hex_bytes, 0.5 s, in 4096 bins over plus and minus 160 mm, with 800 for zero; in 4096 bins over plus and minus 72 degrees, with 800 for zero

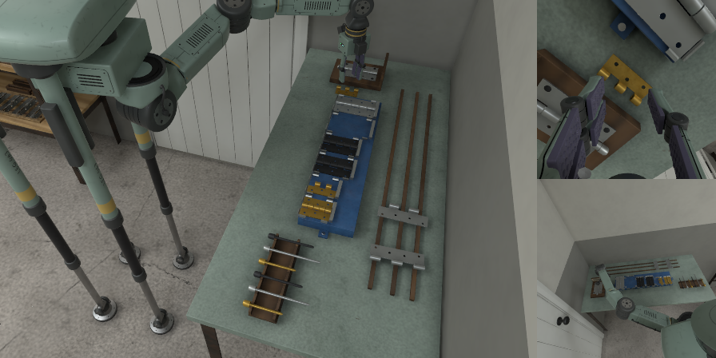R 267 792 1172, 3 100 2, -91 3 -41, 45. Base. Camera 869, 0 75 67, 100 0 0

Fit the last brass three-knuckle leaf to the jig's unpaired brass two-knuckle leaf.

7EA7F78B78367C73A2A0C800800800
